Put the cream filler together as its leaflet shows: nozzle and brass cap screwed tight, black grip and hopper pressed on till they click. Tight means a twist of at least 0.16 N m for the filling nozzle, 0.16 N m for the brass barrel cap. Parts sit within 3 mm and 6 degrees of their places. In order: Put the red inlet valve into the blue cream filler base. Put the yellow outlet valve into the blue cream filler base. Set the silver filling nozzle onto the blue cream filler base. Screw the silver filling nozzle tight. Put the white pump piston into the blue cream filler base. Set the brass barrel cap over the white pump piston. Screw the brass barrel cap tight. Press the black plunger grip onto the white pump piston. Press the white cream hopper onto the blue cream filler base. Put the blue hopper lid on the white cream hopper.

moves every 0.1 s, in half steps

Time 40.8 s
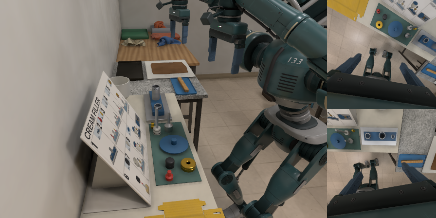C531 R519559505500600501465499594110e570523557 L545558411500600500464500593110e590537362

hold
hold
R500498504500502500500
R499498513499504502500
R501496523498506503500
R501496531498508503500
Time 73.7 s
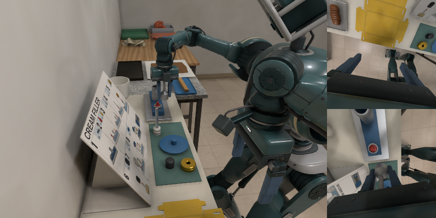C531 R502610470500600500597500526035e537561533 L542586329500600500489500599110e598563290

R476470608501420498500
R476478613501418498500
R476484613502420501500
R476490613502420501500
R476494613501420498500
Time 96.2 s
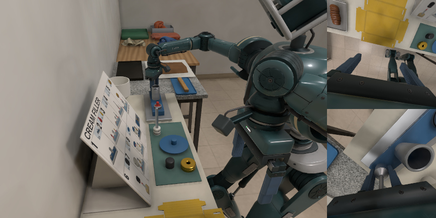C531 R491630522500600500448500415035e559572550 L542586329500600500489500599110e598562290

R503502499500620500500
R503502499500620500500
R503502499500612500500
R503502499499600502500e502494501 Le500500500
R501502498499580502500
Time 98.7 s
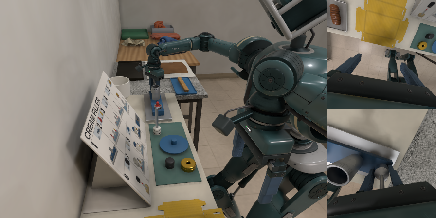C531 R491630521500600501438500579044e559572550 L542586329500600500489500599110e598562290

hold
hold
hold
hold
R500482500
R500458500
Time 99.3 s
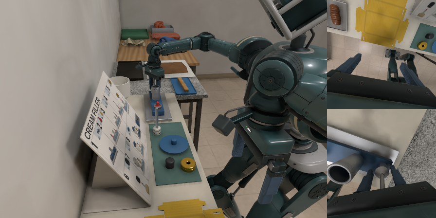C531 R491628521500600501439499579049e560572550 L542586329500600500489500599110e598562290

R498430499
R498414499
R498412499498494499500e496474495
R500424496498486499492
R502442485500466500500
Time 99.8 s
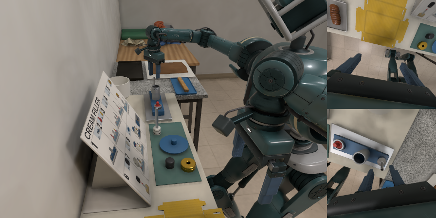C531 R491607521500600500433500574041e559567550 L542586329500600500489500599110e598562290

R502460471501446498500
R501472462501432498500
R502480455500426500500
R502486451500422500500
R502490451501418498500
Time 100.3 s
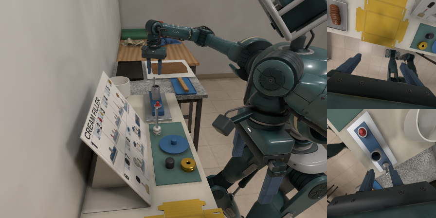C531 R492601510500600501402499518041e554565547 L542586329500600500489500599110e598562290

R501492450501410498500
R502494451498406499500
R503494449498402499500e480492486
R502496448500402500500e476490482
R502498448500398500500e478494483
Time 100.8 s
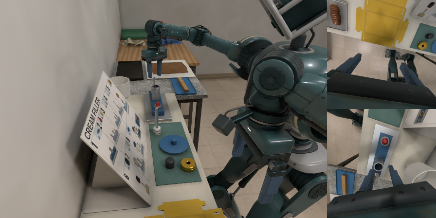C531 R492600496500600501423500436041e548563543 L542586329500600500489500599110e598562290

R503498449501396498500e475496479
R503496449501394498500
R503498449500392500500
R502500448498390499500
R501500450498392499500
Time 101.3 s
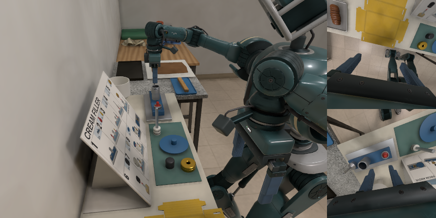C531 R493599483500600500511500401041e541563537 L542586329500600500489500599110e598562290

R501500450500390500500
R503500449500390500500
R503502449501390498500e475496472
R502502451501394498500e476496473
R501502450500396500500e475498470
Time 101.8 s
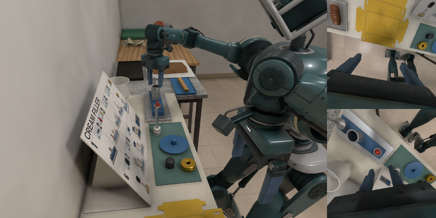C531 R493599470500600501589500455041e534563530 L542586329500600500489500599110e598562290

R502502448498396499500e475500467
R502502448498400499500
R503502449500402500500
R503504449500404500500
R503504449500410500500
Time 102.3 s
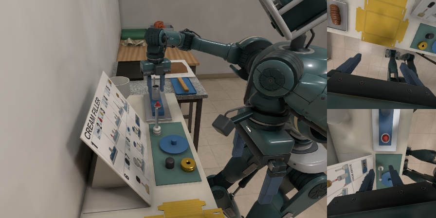C531 R494600456500600500591500541041e528563521 L542586329500600500489500599110e598562290

R503506449500414500500e483482465
R502506451500418500500e485480466
R502508451500424500500e482494462
R501514453501432498500e483506465
R500520463500446500500
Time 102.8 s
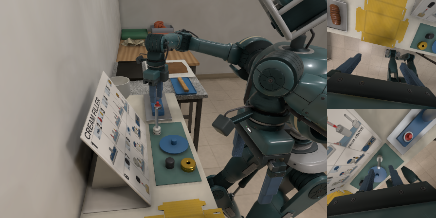C531 R494603443500600501544499590041e523562511 L542586329500600500489500599110e598562290

R501522478500462500500
R501516489500478500500
hold
hold
hold
hold
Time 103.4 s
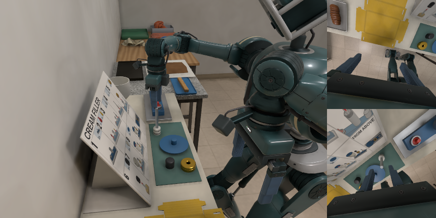C531 R495605441500600501531499595041e522563509 L542586329500600500489500599110e598562290

R500514500498502499500
R500532500498502499484
R502550501
R502558501
R500550500
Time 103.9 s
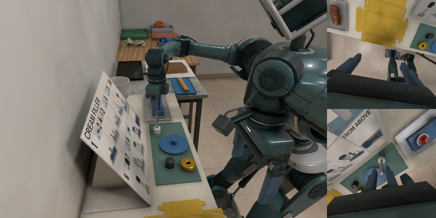C531 R495616441500600500532500595025e522568510 L542586329500600500489500599110e598562290

R500536500
R500518500
hold
hold
R500500500500500500476
hold
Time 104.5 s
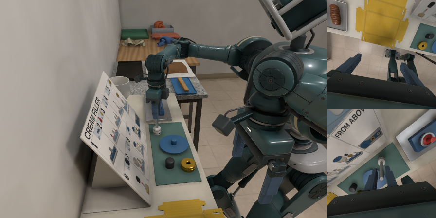C531 R495619441500600500532500595018e522570510 L542586329500600500489500599110e598562290

hold
hold
hold
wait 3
R500482500
R500462500
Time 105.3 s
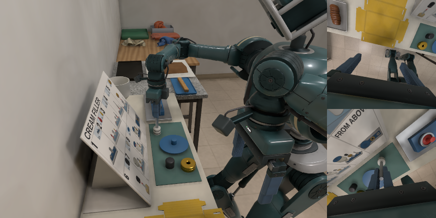C531 R495618442500600500532500595011e522570510 L542586329500600500489500599110e598562290

R499434506
R500416516
R499404534
R498408552e524446534
R496422571e534446549
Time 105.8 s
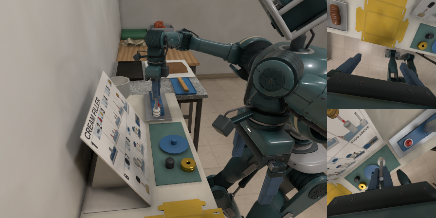C531 R494597448500600500532500595011e525559514 L542586329500600500489500599110e598562290

R498436586e545452559
R496452597e548466561
R497462604e550484562
R496474608e551492561
R496482608e553494557
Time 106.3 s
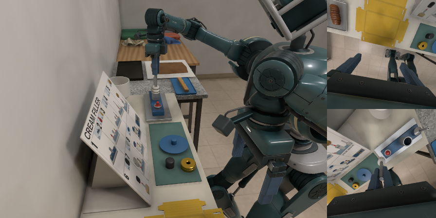C531 R494585473500600499532501595011e537552530 L542586329500600500489500599110e598562290

R496488608e552502554
R496496608
R497508599
R498520589
R498528556
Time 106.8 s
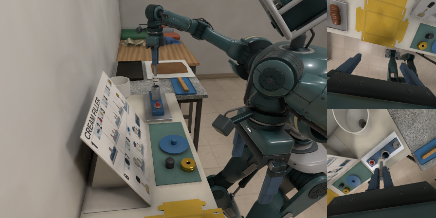C531 R493586500500600499532501595011e549556542 L542586329500600500489500599110e598562290

R499530527
R499520506
hold
hold
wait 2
R500510500
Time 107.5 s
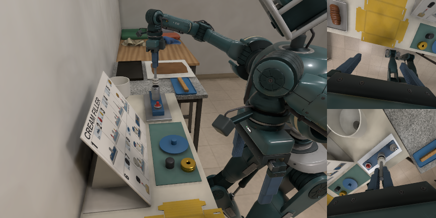C531 R493590503500600500532500595011e551558544 L542586329500600500489500599110e598562290

R500520500
R500524500
R500520500
R500524500
R500532500
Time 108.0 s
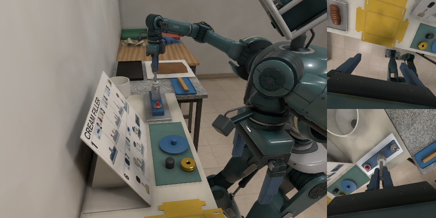C531 R493595503500600500532500595011e552560545 L542586329500600500489500599110e598562290

R500542500
R500550500
R500552500
R500548500
R500536500
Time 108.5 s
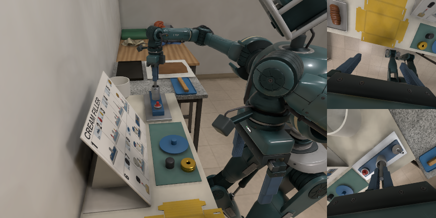C531 R493608503500600500532500595011e553564546 L542586329500600500489500599110e598562290

R500522500e503500502
R500512500
R500502500
hold
hold
R500502500500500500514
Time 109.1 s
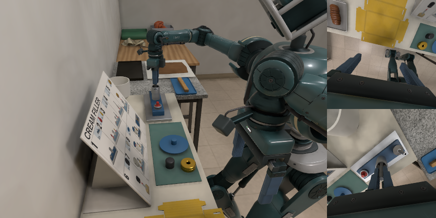C531 R493611503500600500532500595011e553564546 L542586329500600500489500599110e598562290

hold
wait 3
R500500500
hold
hold
R500480500
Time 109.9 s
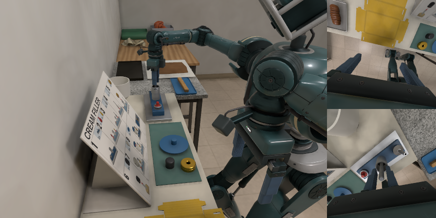C531 R493611503500600500532500595025e553564546 L542586329500600500489500599110e598562290

R500460500502500501500
R501444498
R502438492500500500540
R506446469500500500540
R515462442500500500540
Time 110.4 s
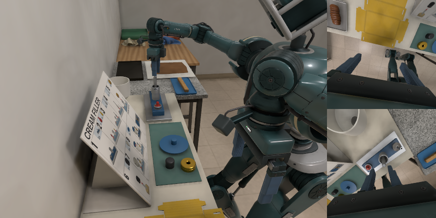C531 R494597499499600500532500595040e551560545 L542586329500600500489500599110e598562290

R523480414500500500538e469478473
R527488396e461476464
R529496388e456476457
R529502388
R529504388
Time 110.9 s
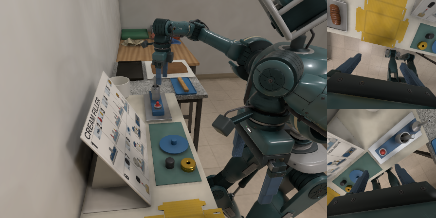C531 R501595472499600501532500595074e541555535 L542586329500600500489500599110e598562290

R528504389
R528506389e451480431
R528508389e454480426
R530510390e457482421
R531514389498498499500e459488415
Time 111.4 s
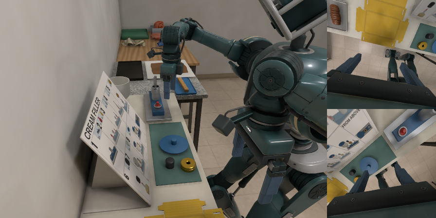C531 R509597443499600501532499595074e528550516 L542586329500600500489500599110e598562290

R528518389e463492410
R527522391e468496406
R528526394e473500405
R528532394e479504403
R527540398
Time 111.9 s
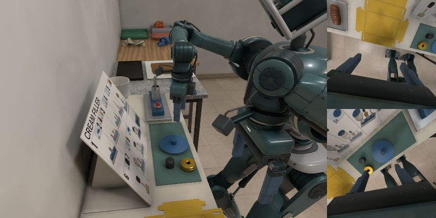C531 R516604414500600501532499595074e520549491 L542586329500600500489500599110e598562290

R526548400
R524560408
R521574418
R515584437
R508586457
